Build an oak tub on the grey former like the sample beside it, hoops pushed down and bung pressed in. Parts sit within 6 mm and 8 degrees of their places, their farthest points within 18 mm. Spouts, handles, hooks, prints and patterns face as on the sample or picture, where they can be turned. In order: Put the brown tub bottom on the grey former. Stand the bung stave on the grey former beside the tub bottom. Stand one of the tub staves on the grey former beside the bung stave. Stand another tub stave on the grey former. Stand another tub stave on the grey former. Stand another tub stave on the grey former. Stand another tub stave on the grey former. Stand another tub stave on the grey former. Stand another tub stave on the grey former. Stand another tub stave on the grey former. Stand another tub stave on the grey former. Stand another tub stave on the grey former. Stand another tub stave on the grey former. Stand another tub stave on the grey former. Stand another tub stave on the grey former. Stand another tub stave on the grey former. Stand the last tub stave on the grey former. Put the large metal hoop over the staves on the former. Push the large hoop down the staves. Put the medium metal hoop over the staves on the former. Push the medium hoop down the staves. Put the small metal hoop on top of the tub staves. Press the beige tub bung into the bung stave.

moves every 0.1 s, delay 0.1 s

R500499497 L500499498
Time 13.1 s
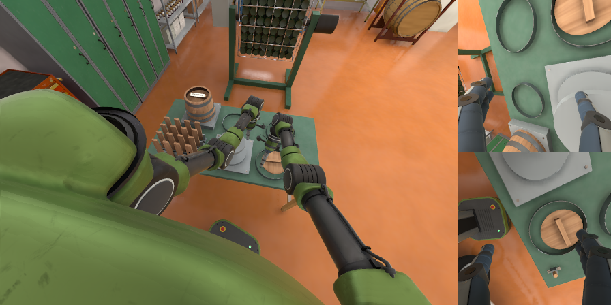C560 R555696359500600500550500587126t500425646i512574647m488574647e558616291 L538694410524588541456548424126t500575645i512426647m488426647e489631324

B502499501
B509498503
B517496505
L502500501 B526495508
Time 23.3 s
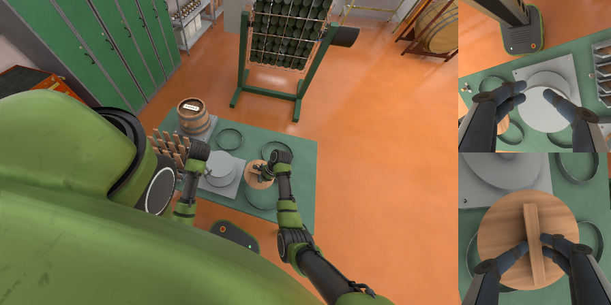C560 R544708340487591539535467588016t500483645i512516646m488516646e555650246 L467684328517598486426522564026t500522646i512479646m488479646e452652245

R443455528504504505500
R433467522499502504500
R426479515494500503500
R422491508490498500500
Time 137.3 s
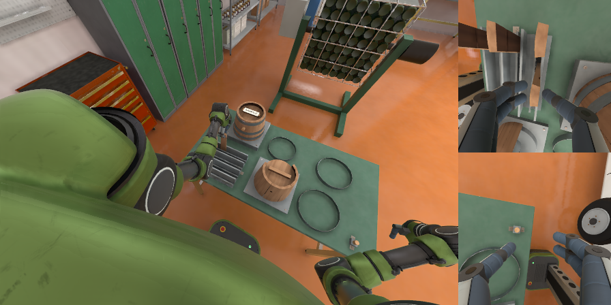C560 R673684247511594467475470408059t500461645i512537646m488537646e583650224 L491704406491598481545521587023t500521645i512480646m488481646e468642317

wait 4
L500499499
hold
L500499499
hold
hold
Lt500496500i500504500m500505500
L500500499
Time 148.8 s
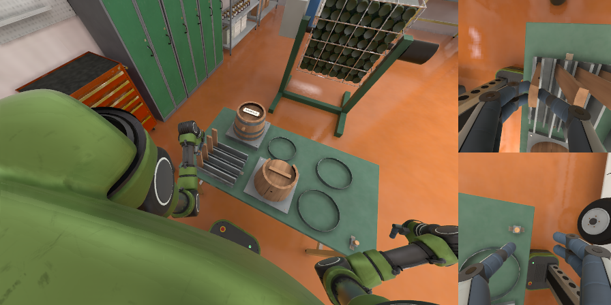C560 R674684247511594467475470408059t500461645i512537646m488537646e584650224 L453701371490597480545523586008t500512645i512486646m488486647e457655282

L544456492500510500500
L560461491500521499500
L570473495500532499500
L572484498499540499500
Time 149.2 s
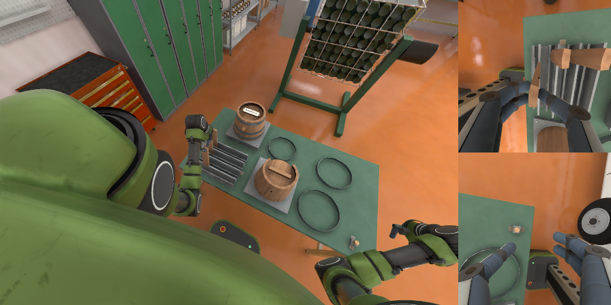C560 R674684247511594467475470408059t500461645i512537646m488537646e584650224 L468688369487597482557522579008t500512645i512487646m488487646e458655283

L571493501499544499500
L569497503499546499500
L568499503500547499500
L567500503500547498500
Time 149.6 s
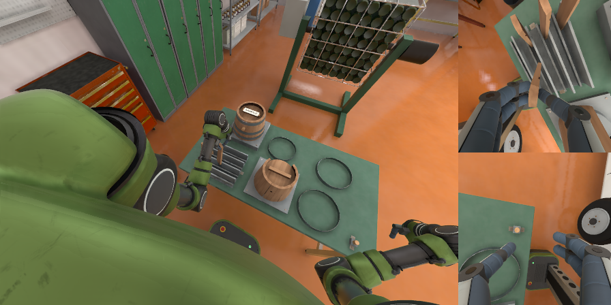C560 R674684247511594467475470408059t500461645i512537646m488537646e583650224 L491685370479597489588523542008t500512645i512487646m488487646e463654288

L567500502500547498500
L567499502500547498500
L567499502499547498500
L566500502499547498500
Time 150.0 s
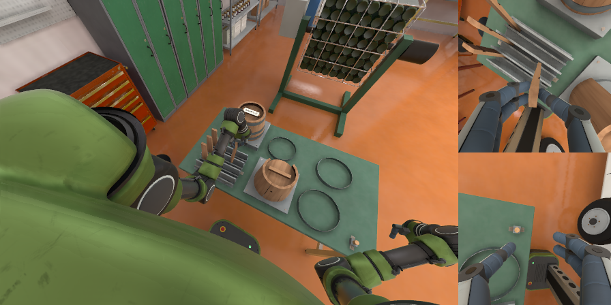C560 R673684247511594467475470408059t500461645i512537646m488537646e583650224 L516685371478598503596522484008t500512645i512487646m488487646e473650299

L566501503499547498500
L566504503500547498500
L565509502500547498500
L565516501500546498500
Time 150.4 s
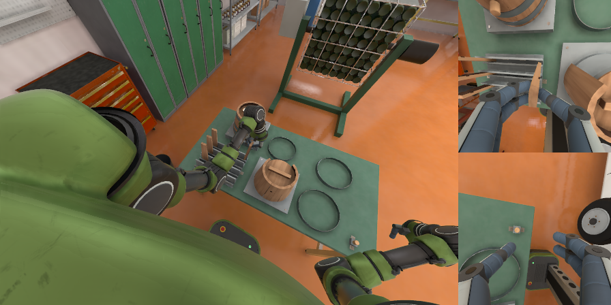C560 R673684247511594467475470408059t500461645i512537646m488537646e583650224 L535686373482598512579521442008t500512645i512487646m488487646e481645305

L564522497500545499500
L562526491500542499500
L551526482501533499500
L537522476501521499500
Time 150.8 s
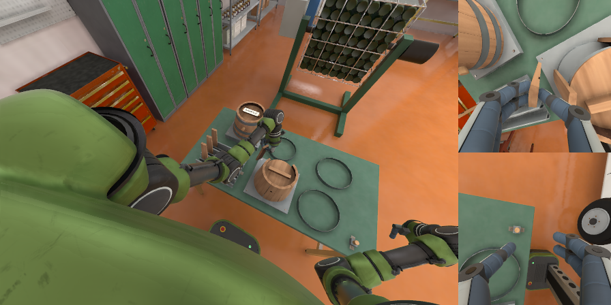C560 R673684246511594467475470408059t500461645i512537646m488537646e583650224 L559695371491598519537521410008t500512645i512487646m488487646e498635313

L522515476501511499500
L511508480
L504504487
hold
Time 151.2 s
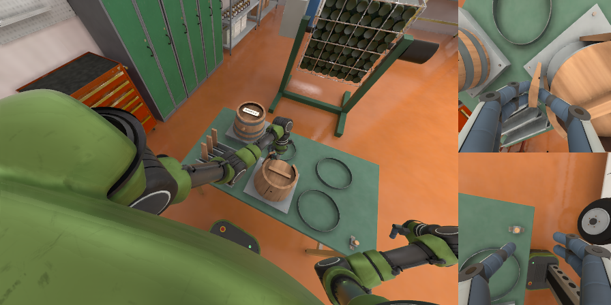C560 R673684247511594467475470408059t500461645i512537646m488537646e583650224 L565699365494598520528521407008t500512645i512487646m488487646e500634311

hold
hold
L499499499
hold
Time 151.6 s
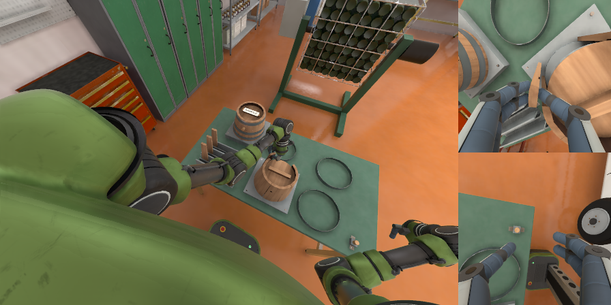C560 R673684247511594467475470408059t500461645i512537646m488537646e583650224 L565700364494598520529521406008t500512645i512487646m488487646e500635310

hold
hold
L498498499
hold
hold
L498499499
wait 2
L499502496
L499505493499501501500
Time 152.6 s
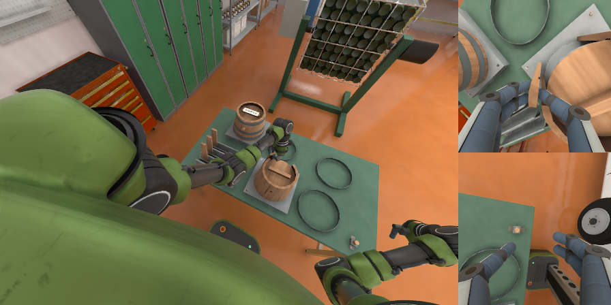C560 R673684247511594467475470408059t500461645i512537646m488537646e583650224 L565699364494598520529521407008t500512645i512487646m488487646e500635310

L500505490
L500504489
L499504491499500500500
L498504495
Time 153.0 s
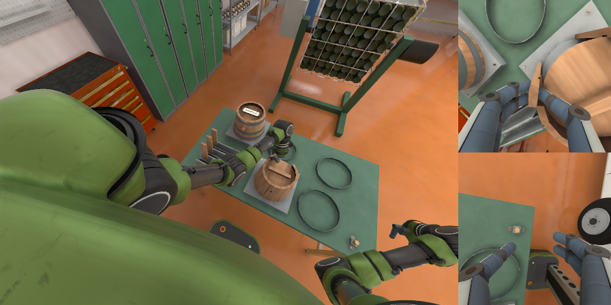C560 R673684247511594467475470408059t500461645i512537646m488537646e583650224 L566701361493598519528520406008t500512645i512487646m488487646e500636308

L498504497501500500500
L499504498
hold
hold
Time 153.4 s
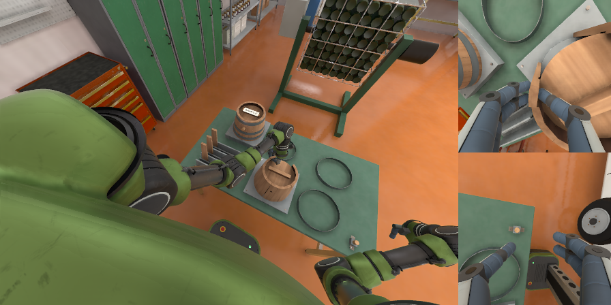C560 R673684247511594467475470408059t500461645i512537646m488537646e583650224 L566703360493598520528521406008t500512645i512487646m488487646e500636308

Lm500511496
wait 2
Lt500494498i500505499m500505498
Lt500499500i500501500m500500501
L499498499t500501500i500499500m500498500
L499496499t500503500i500497500m500497500
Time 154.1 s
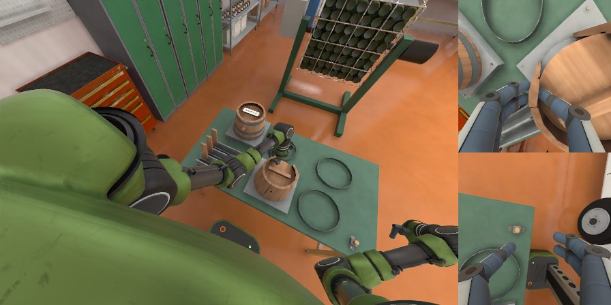C560 R673684247511594467475470408059t500461645i512537646m488537646e583650224 L566703360493598520528521406010t500513646i512486647m488486647e500636308

L498490499t500504499i500496499m500496499
L496481499500498500500t500507500i500495500m500495500
L485471503500491500500i500497500m500497500
L470465507500482500500m500498500
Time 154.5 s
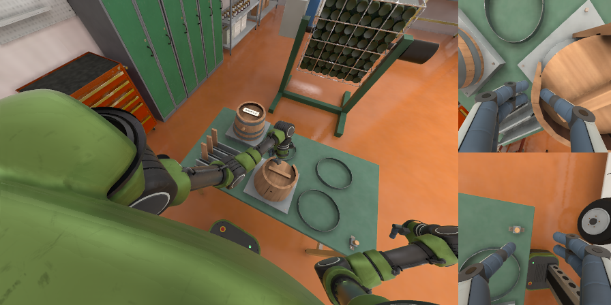C560 R673684247511594467475470408059t500461645i512537646m488537646e583650224 L565699359493598520529521407020t500519645i512482646m488481646e499637307

L449469514501470500500t500501500
L432479518501460500500i500499500
L420490521501452501500
L415497522500448501500
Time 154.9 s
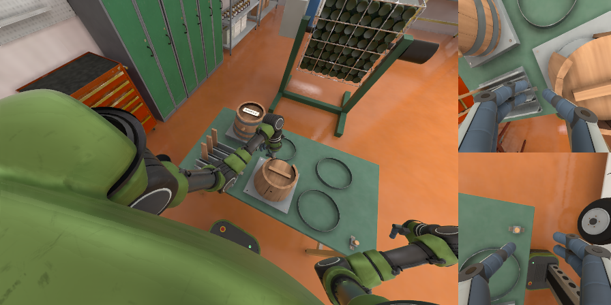C560 R673684247511594467475470408059t500461645i512537646m488537646e583650224 L545690365485598516564522426023t500521645i512480646m488480646e486644304

L414500522500447501500
L415501521500446501500
L415502521501446501500
L414502520501445501500
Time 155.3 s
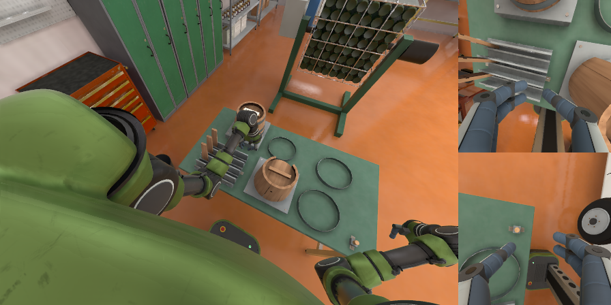C560 R673684247511594467475470408059t500461645i512537646m488537646e583650224 L521690371479598506593522470023t500521645i512480646m488480646e476649300

L414502520501445500500
L413501520501444500500
L413502520500444500500
L413503520500445501500
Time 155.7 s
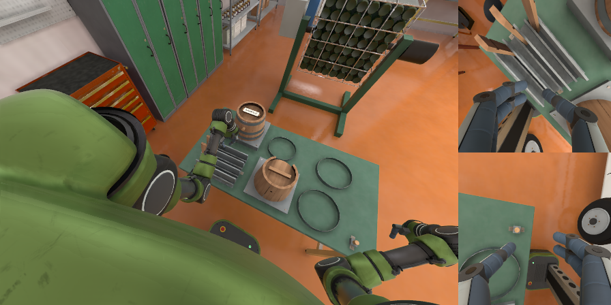C560 R674684247511594467475470408059t500461645i512537646m488537646e583650224 L493691378480598492593522531024t500521645i512480646m488480646e466651296

L415509519500447501500
L421515518501450501500
L440524514501462501500
L460530510501475501500
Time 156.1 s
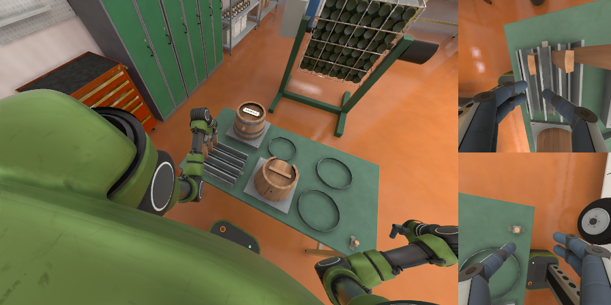C560 R674684247511594467475470408059t500461645i512537646m488537646e583650224 L466694384488597481559522578024t500521645i512480646m488480646e459652296

L480529504501488501500
L491523500
L497514498
hold
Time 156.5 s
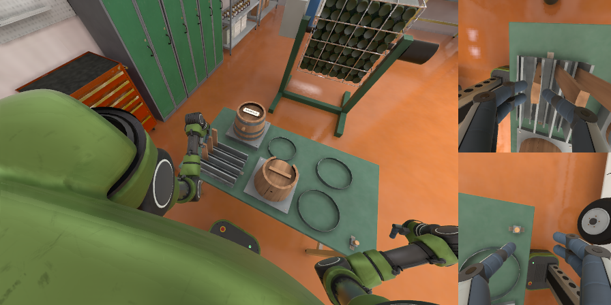C560 R674684247511594467475470408059t500461645i512537646m488537646e583650224 L459703385491598480546522586024t500521645i512480646m488480646e457652295

hold
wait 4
L500500500
hold
L500500500
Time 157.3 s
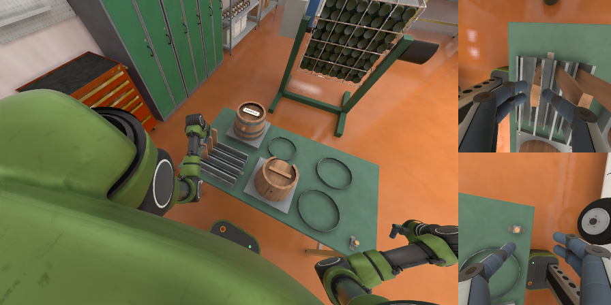C560 R674684247511594467475470408059t500461645i512537646m488537646e583650224 L459704385490598481546522586024t500521645i512480646m488480646e457652295

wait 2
Lt500495500i500504500m500505500
L500500499
L500500499499499501500t500495500i500504500
Lt500495500i500504500m500505500
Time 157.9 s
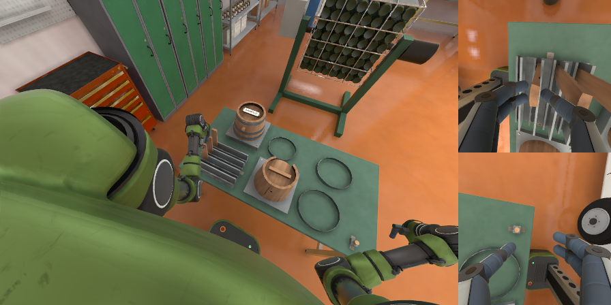C560 R674684247511594467475470408059t500461645i512537646m488537646e583650224 L459705386490598481546522586017t500517645i512483646m488483646e457652295

Lt500495500i500504500m500505500
L499499500500500500500i500504500m500505500
L500498499t500499500i500501500m500501500
L500497499t500494497i500503498m500504498
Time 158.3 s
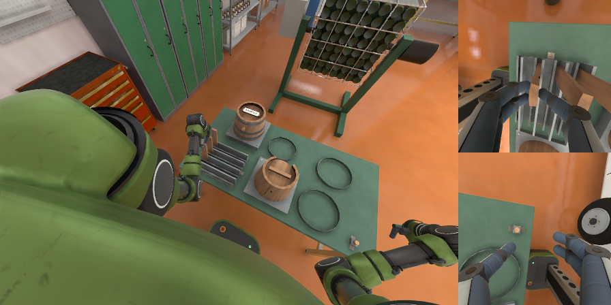C560 R674684247511594467475470408059t500461645i512537646m488537646e583650224 L459705386489597480545523586011t500514646i512486647m488487647e458652295

L502491499t500489495i500507497m500508496
L505482499t500486493i500509496m500510495
L513470497t500488495m500510496
L523460495500501500500i500509497
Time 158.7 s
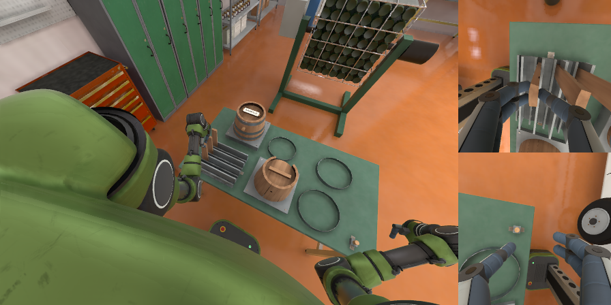C560 R674684247511594467475470408059t500461645i512537646m488537646e583650224 L460702385489597480545523586009t500512645i512486646m488487646e458652295

L540457491500509500500
L555461489500518500500
L564472490499529500500
L567483492499537500500
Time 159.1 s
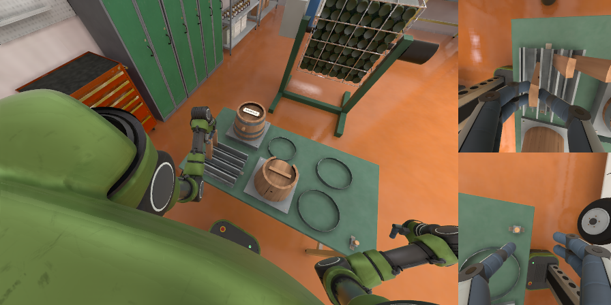C560 R674684247511594467475470408059t500461645i512537646m488537646e584650224 L471690383488597481552523582008t500512645i512486646m488487646e461652296

L565492494498542499500
L563496495499544499500
L562498496499545499500
L561499495499545499500
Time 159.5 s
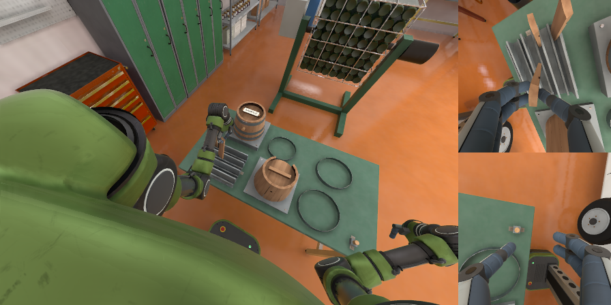C560 R673684247511594467475470408059t500461645i512537646m488537646e583650224 L493685382480597487582524551008t500512645i512486646m488487646e466650300

L560500495499545499500
L559500495499544498500
L559500495499544498500
L559500495499544498500
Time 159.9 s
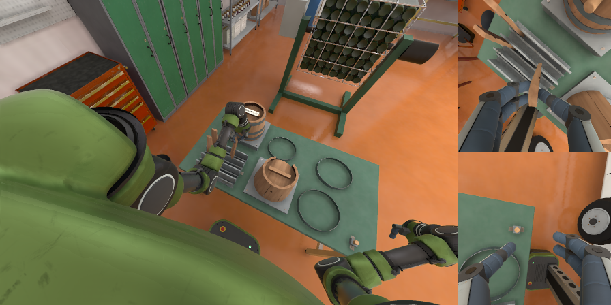C560 R673684247511594467475470408059t500461645i512537646m488537646e583650224 L515686381476597499597524498008t500512645i512486646m488487646e476646306

L558500494499545499500
L558500494499545499500
L557502494499545499500
L557504495499544498500
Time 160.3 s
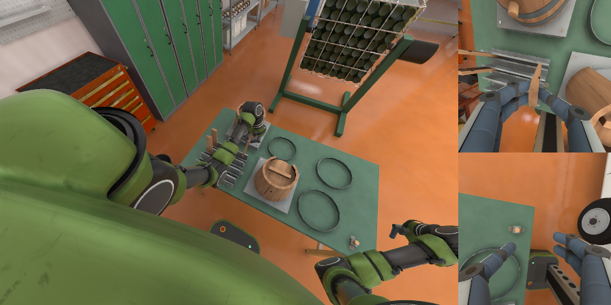C560 R673684247511594467475470408059t500461645i512537646m488537646e583650224 L533686379478597508586523455008t500512645i512486646m488487646e483642310

L557507495499544498500
L556508495499545498500
L556509494499545498500
L555510491499545498500
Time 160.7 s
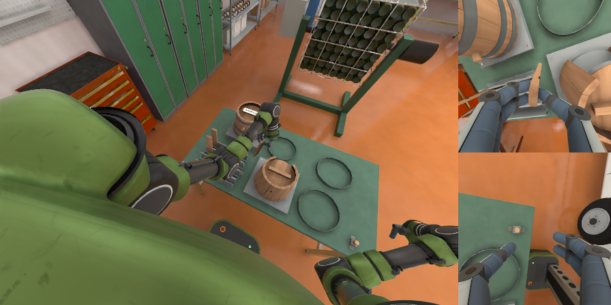C560 R673684247511594467475470408059t500461645i512537646m488537646e583650224 L552688378486598517554522419008t500512645i512486646m488487646e495634316

L553514485499543498500
L548517479500541498500
L535519473501531498500
L522519470501521498500
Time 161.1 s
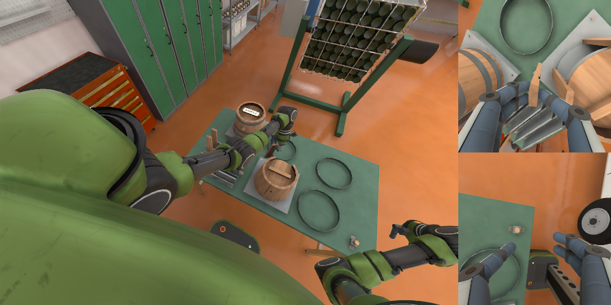C560 R673684246511594467475470408059t500461645i512537646m488537646e583650224 L572694374498598520503520402008t500512645i512486646m488487646e511619320

L509516473
L502511479
hold
L498502494
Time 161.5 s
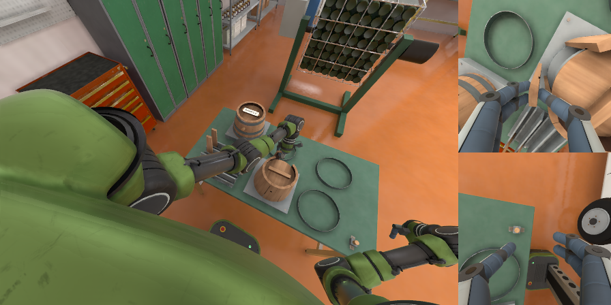C560 R673684247511594467475470408059t500461645i512537646m488537646e582650224 L576699366502598521491521403008t500512645i512486646m488487646e512622317

hold
hold
hold
hold
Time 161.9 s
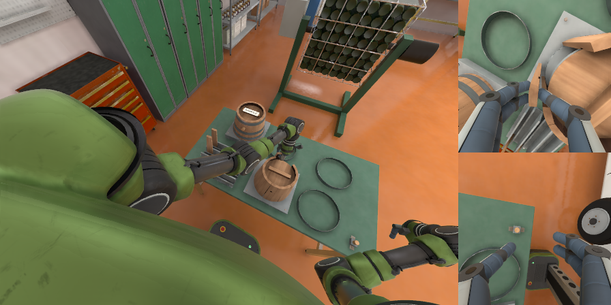C560 R673684247511594467475470408059t500461645i512537646m488537646e583650224 L576700365502598521491521403008t500512645i512486646m488487646e512623316

hold
hold
L497498499
hold
Li500510496
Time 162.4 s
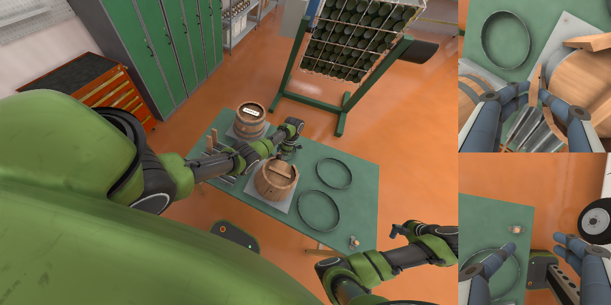C560 R673684247511594467475470408059t500461645i512537646m488537646e583650224 L576700365502598521491521403008t500512645i512486646m488487646e512623315

L498499500
hold
hold
hold
L497501495501502500500
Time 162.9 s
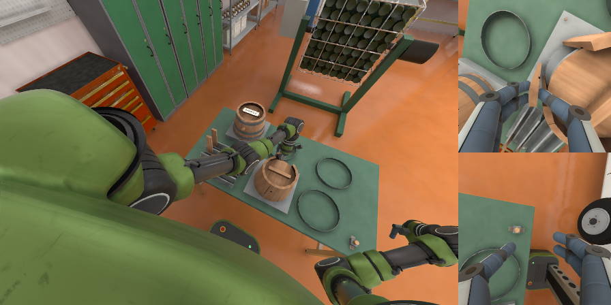C560 R673684247511594467475470408059t500461645i512537646m488537646e583650224 L576700365502598521491521403008t500512645i512487646m488487646e511623316

L496502491502503500500
L495503488501503500500
L495502488
L495503491
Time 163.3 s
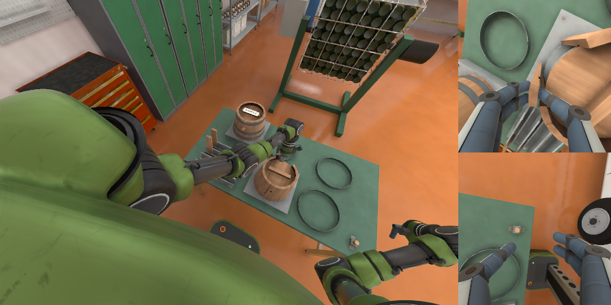C560 R673684247511594467475470408059t500461645i512537646m488537646e583650224 L575701362502598522488522403008t500512645i512487646m488487646e510627313

L496504495
L497505497
L498504497501500500500
hold
